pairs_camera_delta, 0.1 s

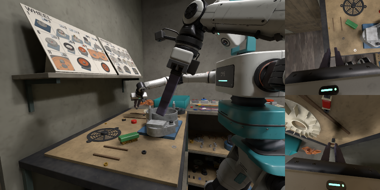R -54 97 1207, -17 61 78, -97 6 -25, 17. L 58 43 393, -32 92 23, 31 -12 94, 17. Base. Camera 1153, -3 -99 -11

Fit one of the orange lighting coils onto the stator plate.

R: position x=+17 y=-11 z=-50 rotation rx=-0.6 ry=-1.5 rz=-0.4 grip=-16 | L: position x=+0 y=+0 z=+0 | base forward=+0 left=+0 turn_left=+0.0
